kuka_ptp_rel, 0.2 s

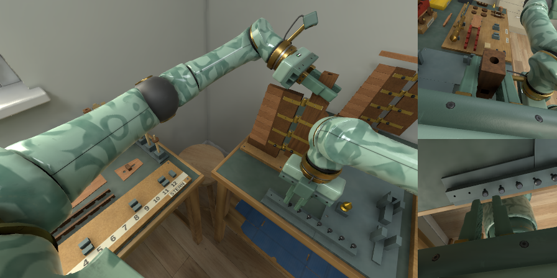R joints 91 22 -88 100 121 -109 -55, 461 -50 54, -10 2 -99, -21 -98 0, 16. L joints 91 12 -57 50 -80 93 -97, 619 -30 276, -20 -93 -32, -98 21 0, 22. Torso joints 236. Base. Camera 183 39 483, 61 34 -71, 48 -88 0

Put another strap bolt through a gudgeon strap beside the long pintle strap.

R: PTP_REL {A1 -1.10, A2 -0.10, A3 -0.14, A4 -0.34, A5 -1.64, A6 0.51, A7 -0.49}
L: GRIP(19.9)
